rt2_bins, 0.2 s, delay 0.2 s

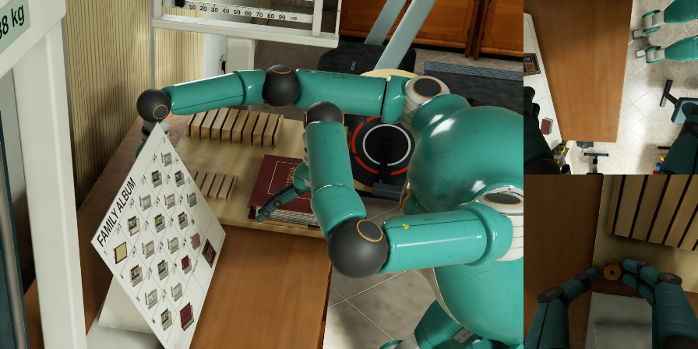R 674 -218 35, -3 0 -100, -100 4 3, 33, tips 0 -25 145, 12 25 147, -12 25 147. L 381 70 150, 1 -1 -100, -96 29 -1, 126, tips 0 100 127, 12 -101 130, -12 -100 130. Base. Camera 691 1389 1104, -13 -84 -53, -99 12 5

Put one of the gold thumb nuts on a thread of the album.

0 128 128 128 128 128 128 201 128 129 128 128 128 127 128 128 127 128 128 128 128 128 128 0 128 128 128 128 128 128 128 128 128 128 128 128
